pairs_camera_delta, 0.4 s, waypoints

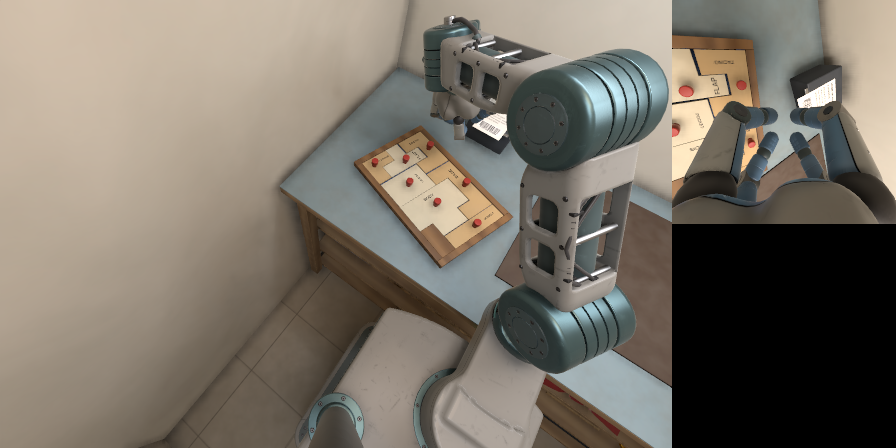R 298 -248 758, 40 14 90, 90 9 -42, 31, tips 0 -25 158, 25 0 157, 0 25 157, -24 0 157. Base. Camera 727, 0 -44 -90

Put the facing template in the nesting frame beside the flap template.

position x=+12 y=+1 z=-12 rotation rx=+2.7 ry=-3.3 rz=-15.9 grip=-1 index index_x=+0 index_y=+0 index_z=+0 middle middle_x=+0 middle_y=+0 middle_z=+0 ring ring_x=+0 ring_y=+0 ring_z=+0 | base forward=+0 left=+0 turn_left=+0.0
